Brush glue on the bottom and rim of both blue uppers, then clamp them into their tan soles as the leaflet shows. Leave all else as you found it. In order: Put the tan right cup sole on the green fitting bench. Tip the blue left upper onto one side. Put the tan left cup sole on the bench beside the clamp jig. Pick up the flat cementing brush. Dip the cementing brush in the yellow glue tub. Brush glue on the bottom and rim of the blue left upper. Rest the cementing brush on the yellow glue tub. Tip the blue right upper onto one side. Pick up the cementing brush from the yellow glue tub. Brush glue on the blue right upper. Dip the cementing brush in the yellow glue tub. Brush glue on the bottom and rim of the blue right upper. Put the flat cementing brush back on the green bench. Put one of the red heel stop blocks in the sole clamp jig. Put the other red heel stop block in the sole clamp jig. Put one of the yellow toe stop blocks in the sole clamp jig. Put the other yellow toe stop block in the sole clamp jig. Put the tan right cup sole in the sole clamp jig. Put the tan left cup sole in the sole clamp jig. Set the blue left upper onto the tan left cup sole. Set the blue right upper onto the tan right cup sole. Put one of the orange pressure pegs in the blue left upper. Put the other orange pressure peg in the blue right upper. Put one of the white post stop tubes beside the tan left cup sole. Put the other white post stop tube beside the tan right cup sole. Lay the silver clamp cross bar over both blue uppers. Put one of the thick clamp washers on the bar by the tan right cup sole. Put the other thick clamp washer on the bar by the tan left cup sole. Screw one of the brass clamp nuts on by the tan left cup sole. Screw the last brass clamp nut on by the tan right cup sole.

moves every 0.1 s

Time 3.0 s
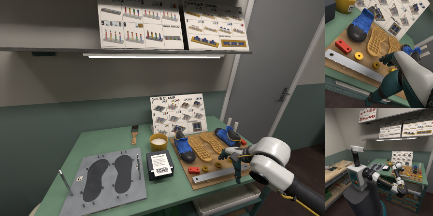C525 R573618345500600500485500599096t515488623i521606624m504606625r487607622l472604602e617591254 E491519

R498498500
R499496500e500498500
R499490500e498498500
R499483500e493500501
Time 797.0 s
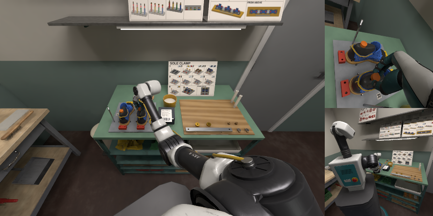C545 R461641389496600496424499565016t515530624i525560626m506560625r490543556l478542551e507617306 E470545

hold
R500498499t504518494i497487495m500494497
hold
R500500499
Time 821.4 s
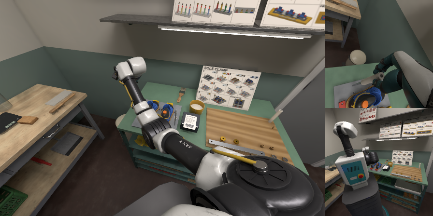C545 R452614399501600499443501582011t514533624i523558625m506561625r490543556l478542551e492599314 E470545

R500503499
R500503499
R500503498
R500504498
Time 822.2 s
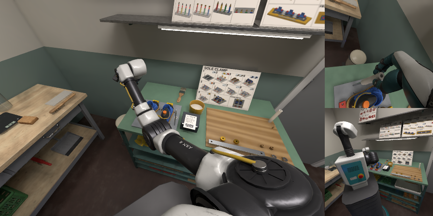C545 R452616399501600500443501582011t514533624i524557625m506561625r490543556l478542551e493600313 E470545

hold
Ri498493498
hold
hold
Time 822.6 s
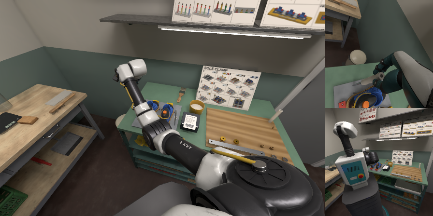C545 R452616399500600500443500582010t514533624i524557625m506561624r490543556l478542551e493600313 E470545

hold
R499500498t502514496i499494497m500493497
R500501498t502512497i499495498m500494498
R500501498
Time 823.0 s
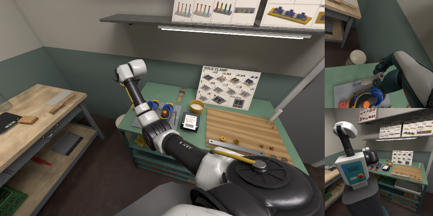C545 R452616399500600500443500582011t514533624i524557625m507561624r490543556l478542551e493600313 E470545

Rt502515495i498494498m499493497
Rt502517495i498493498m499492497
Rt503517494i498492497
R500499499
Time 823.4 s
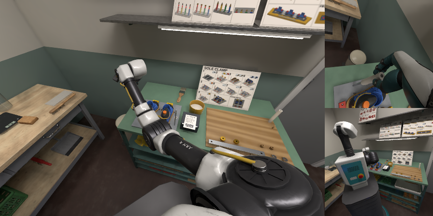C545 R452616399500600500443500582010t514534624i523557625m506561625r490543556l478542551e493600313 E470545

Rm500491496
R500499498
R500498496t502514496i499493498m500492497
Rt502516494i499492497
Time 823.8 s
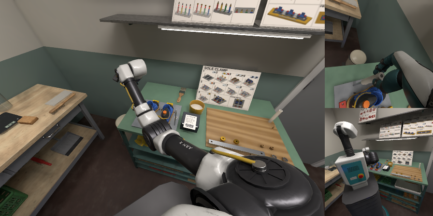C545 R452616399500600500443500582010t515534624i524557625m506561625r490543556l478542551e493600313 E470545

R499500498t501515495i499493497
Rt501511497i498495498m500494498
R500499499
R500499498
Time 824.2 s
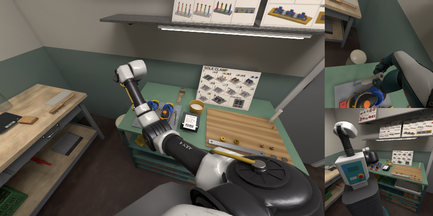C545 R452617399500600500443501582011t515533624i523557625m506561625r490543556l478542551e493601313 E470545

R500500498
R500501498
R500501499
R500501499
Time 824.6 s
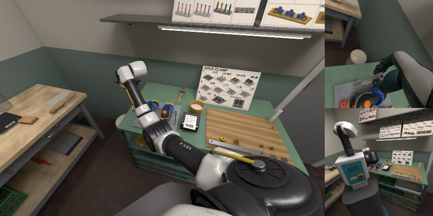C545 R452618399500600500443500582011t515533625i523557625m506561625r490543556l478542551e493601312 E470545

R500501498
R500502498
R499501498
R499501498
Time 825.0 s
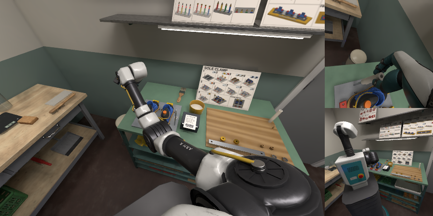C545 R452619399500600500443500582011t515533625i523557625m506561625r490543556l478542551e493602312 E470545

R500501498
R500502498
R500501499
R499501499
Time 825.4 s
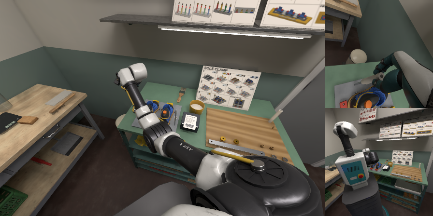C545 R452621399500600500443500582011t515533625i523557625m506561625r490543556l478542551e494602312 E470545

R500501499
R500501498
R500501498
R499501498
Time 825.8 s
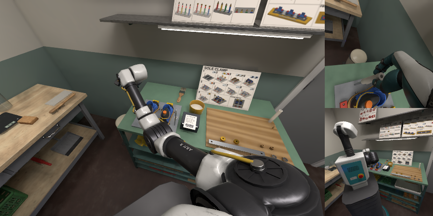C545 R452622399500600500443500582011t515533625i523557625m506561625r490543556l478542551e494603311 E470545

R499501498t500512496m500494497
R500501498
R500501498
R500501499
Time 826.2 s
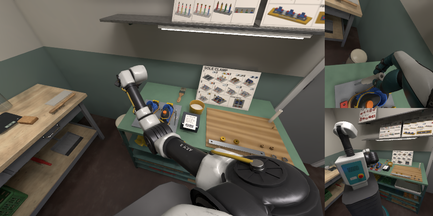C545 R452623398500600500443500582011t514533624i523557625m506561624r490543556l478542551e494603311 E470545

R500501499
R500501498
R500501498
R499501498
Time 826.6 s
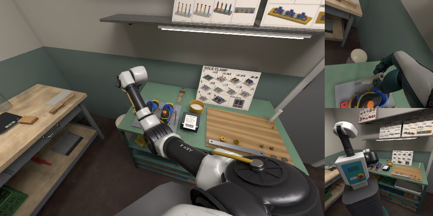C545 R452624398500600500443500582011t514533624i523557625m506561625r490543556l478542551e494604311 E470545

R499502498
R500502498
R500501499
R500501499
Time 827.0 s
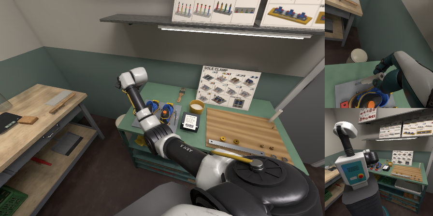C545 R452626399500600500443500582011t514533624i523557625m506561625r490543556l478542551e494604311 E470545

R500501498
R500501498
R500501498
R500501498
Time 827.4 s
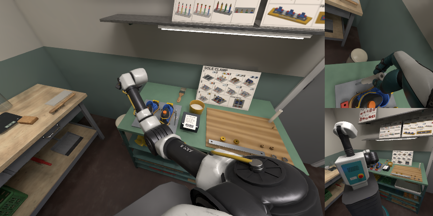C545 R452627398500600500443500582011t514533624i523557625m507561625r490543556l478542551e495605310 E470545

R500501499
R500501499501500500500t502512496m500493497
R500501498
R499500498
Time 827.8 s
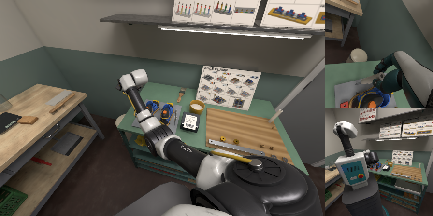C545 R452628399500600501443500582011t514533624i523557625m507561624r490543556l478542551e495605310 E470545

R499501498t501511497
R500501499
R500501499
R500501498
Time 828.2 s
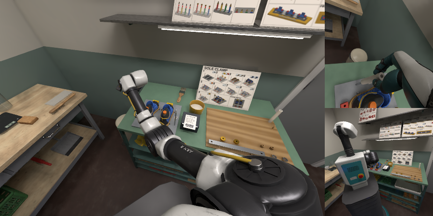C545 R452629399500600501443500582011t514533624i523557625m507561624r490543556l478542551e495606310 E470545

R500501498
R499501498
R500502498
R500502498
